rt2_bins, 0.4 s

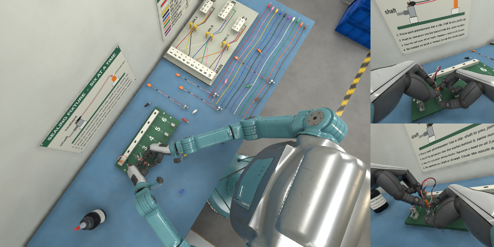R 539 142 44, 13 85 -51, 99 -14 2, 9, tips 16 31 124, 15 64 125, 6 45 64. L 548 154 80, 3 -49 -87, -100 -1 -4, 0, tips 15 -36 124, 16 -54 126, 7 -45 62. Base. Camera 369 89 1139, 10 -17 -98, -87 -49 0

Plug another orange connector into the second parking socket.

0 128 128 126 128 128 128 255 129 131 127 129 123 126 128 128 127 128 128 124 128 128 128 255 128 128 128 128 128 128 128 128 128 128 128 128
